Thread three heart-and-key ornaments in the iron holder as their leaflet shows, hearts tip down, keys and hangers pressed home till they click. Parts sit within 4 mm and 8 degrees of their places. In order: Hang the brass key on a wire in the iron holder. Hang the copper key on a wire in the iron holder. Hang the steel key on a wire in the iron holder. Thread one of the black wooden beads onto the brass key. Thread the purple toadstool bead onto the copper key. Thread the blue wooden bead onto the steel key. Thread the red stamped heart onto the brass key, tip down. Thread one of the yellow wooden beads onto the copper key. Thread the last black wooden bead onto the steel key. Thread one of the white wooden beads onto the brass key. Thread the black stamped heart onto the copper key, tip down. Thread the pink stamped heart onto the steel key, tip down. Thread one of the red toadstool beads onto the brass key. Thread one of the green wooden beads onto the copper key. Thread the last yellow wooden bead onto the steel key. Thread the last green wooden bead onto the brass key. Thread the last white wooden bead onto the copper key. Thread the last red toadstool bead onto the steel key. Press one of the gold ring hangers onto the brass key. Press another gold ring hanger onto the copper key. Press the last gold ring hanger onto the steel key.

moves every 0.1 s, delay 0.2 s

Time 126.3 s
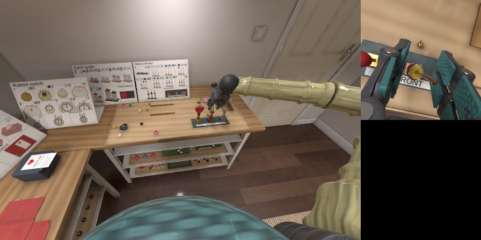C545 R547622403494588547599500513038e655561317 E493545

R502469464503508500500
R490481465504510500500
R476492470505511500500e486492516
R459501478505511499500
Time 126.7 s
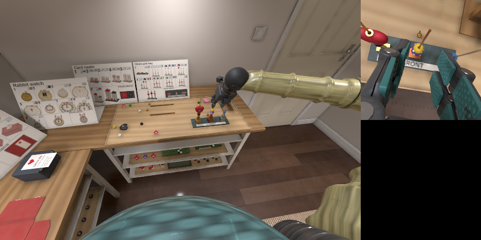C545 R548608390498586551600500505038e659557310 E493545

R447506485505510499500
R440508492505508499500
R438508497505506500500e437487555
R439509500505505500500
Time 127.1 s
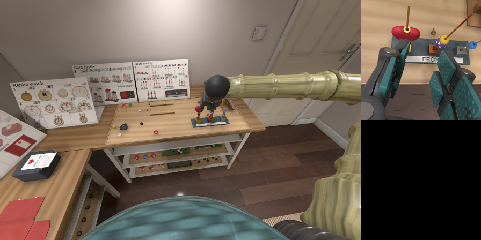C545 R530608381507581558599499489038e647551324 E493545

R440511503505504499500
R440512505504502499500
R440512506504501500500e435499533
R442513507504502500500e435504529
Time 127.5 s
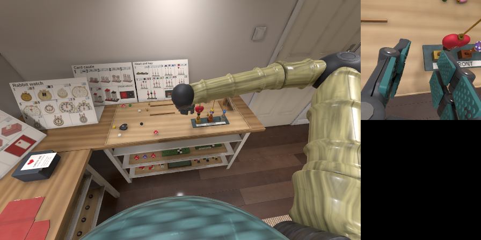C545 R503612381512577563598499482038e619546347 E493545

R442515509504501500500e435506525
R442516511504500499500e438508521
R443517511503500499500e438507516
R445520511503500500500e440509512
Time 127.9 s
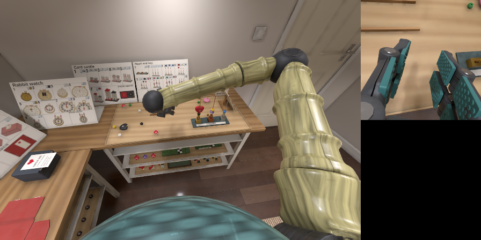C545 R478617385515573567598499480038e589548360 E493545

R445521513503500500500e444514510
R446523514503499500500e446515507
R448525514503499500500
R454525514
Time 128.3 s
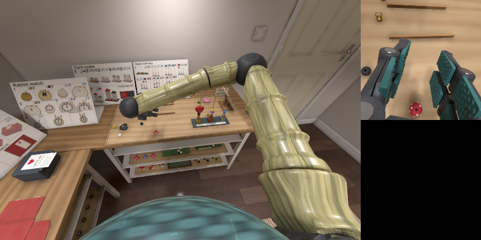C545 R453626391516570569598499478038e562554367 E493545

R462523513502499500500
R475518510
R486512506502499501500
R495506503
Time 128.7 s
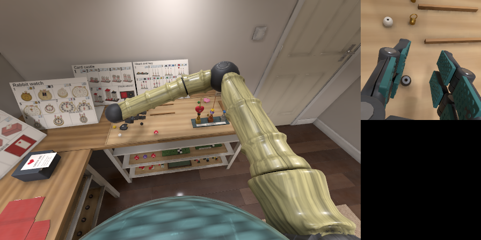C545 R434636396517568572598498479038e541561368 E493545

hold
hold
hold
R503508501
